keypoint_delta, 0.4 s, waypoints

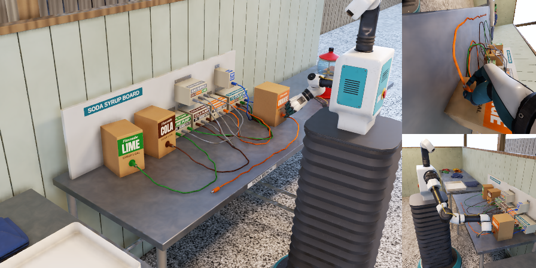R 485 993 2258, -52 77 37, -58 0 -81, 3, tips 14 35 124, 16 61 125, 7 45 63, -10 43 56, -22 42 51. Base. Camera 1053, 0 44 90, 100 -1 0

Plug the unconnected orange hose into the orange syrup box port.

R500501500503499503498499496t500498500i501503500m500500500r500500500l501499500 B500500500
